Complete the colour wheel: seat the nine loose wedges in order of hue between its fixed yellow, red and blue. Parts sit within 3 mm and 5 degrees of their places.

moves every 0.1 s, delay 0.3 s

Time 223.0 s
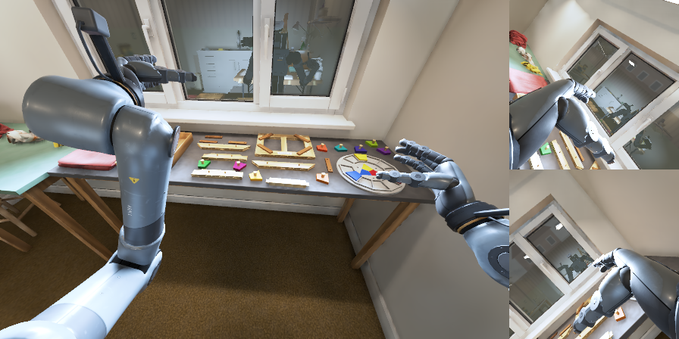C539 R578557327434509574572481566096t517487622i529606624m506607625r482607621e588616208 L454515352551507585585510448096t517513622i529394623m506393625r482393621e432603290

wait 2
Rr501490501
Rr504458495
Rr505437468
Rr503450449
Rr501479455
hold
Rr500500493
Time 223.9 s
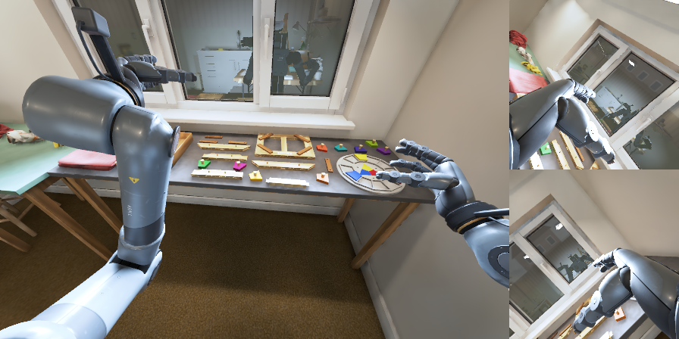C539 R578557327434509574572481566096t517487622i529606624m506607625r487549602e588616208 L454515352551507585585510448096t517513622i529394623m506393625r482393621e432603290

hold
R500499500r500500499 L500499500
R500495500e500495500 L500495500e500495500
R500490500e500490500 L500490500e500491500
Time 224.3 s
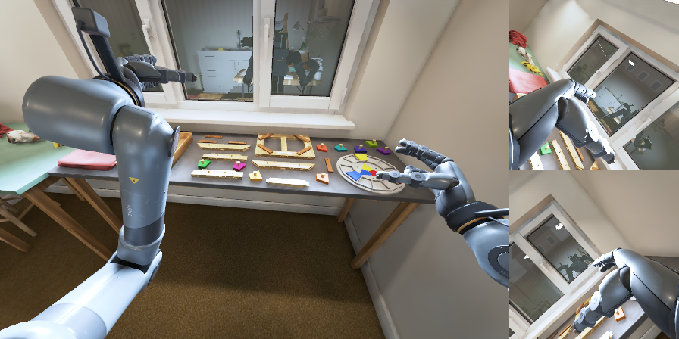C539 R578557327434509574572481566096t517487622i529606624m506607625r487540568e588616208 L454515352551507585585510448096t517513622i529394623m506393625r482393621e432603290

R500486500e499485499 L500486499e500486499
R500483500e499482499 L500483499e500483499
R500478500e500479500 L500478500e500479501
R500474500e502478502 L500475500e501475503
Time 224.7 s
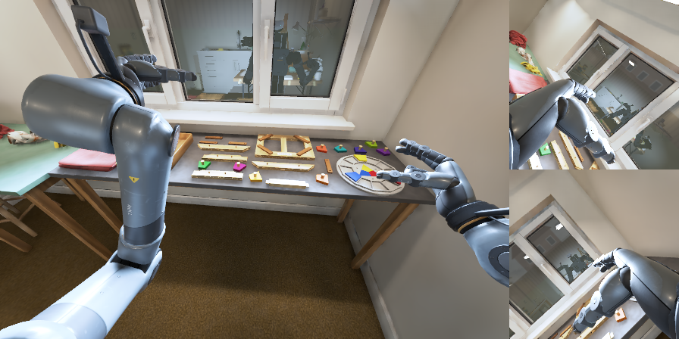C539 R578557327434509574572481566096t517487622i529606624m506607625r487540567e589615208 L454515352551507585585510448096t517513622i529394623m506393625r482393621e432602290

R499472500e504477504 L500473500e501473505
R499476500e502478502 L500475500e500476503
R500479499e500479500 L499478500e500479500
R501480499e499480499 L499480500e500480500
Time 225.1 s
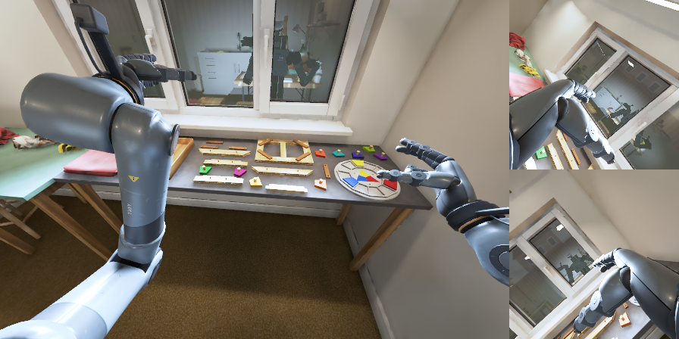C539 R578556327434509574572481566096t517487622i529606624m506607625r487540567e590615210 L454514352551507585585510448096t517513622i529394623m506393625r482393621e432600291

R500480500e499480500 L500481500e500481499
R500479500e500479500 L500479500e500480500
R500480500e499479499 L500480500e500480499
R500479500e500479500 L500479499e500479500
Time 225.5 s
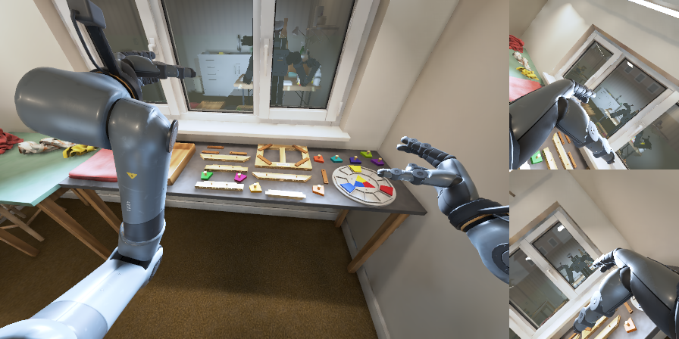C539 R578555327434509574572481566096t517487622i529606624m506607625r487540567e590615210 L454514352552507585585510448096t517513622i529394623m506393625r482393621e432600291

R500479500e500479500 L500479499e500480500
R500478500e500479500 L500478500e500479500
R500478500e500479500 L500478500e500478500
R500479500e499479499 L500479500e500479500
